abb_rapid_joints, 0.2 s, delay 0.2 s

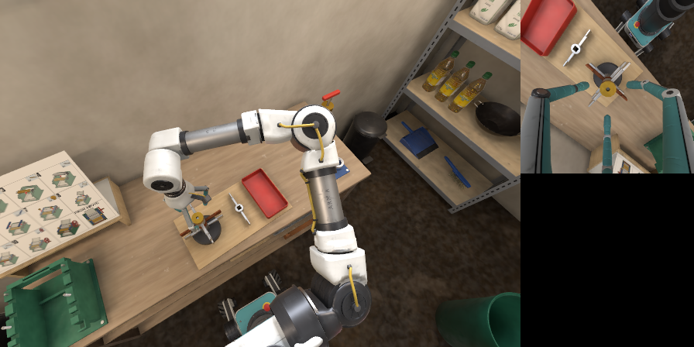R joints 126 21 -106 97 -64 82 143, 469 36 229, 0 0 -100, -31 95 0, 84, tips 0 -47 200, 43 25 200, -43 25 200. Torso joints 265. Camera 134 -34 1000, 41 -23 -88, -48 -88 0
MoveAbsJ [125.7,20.5,-106.3,96.8,-63.6,82.4,142.8], vmax, fine, tool0;
g_MoveTo 84.5;
Set_thumb [0.0,-47.1,199.8];
Set_index [42.7,24.9,199.8];
Set_middle [-42.7,24.9,199.8];
Set_torso [264.5];

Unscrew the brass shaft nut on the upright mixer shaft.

MoveAbsJ [125.1,20.2,-106.4,97.0,-64.1,81.8,142.2], vmax, fine, tool0;
g_MoveTo 57.8;
Set_thumb [0.0,-33.8,199.8];
Set_index [31.3,18.0,199.8];
Set_middle [-31.3,18.0,199.8];
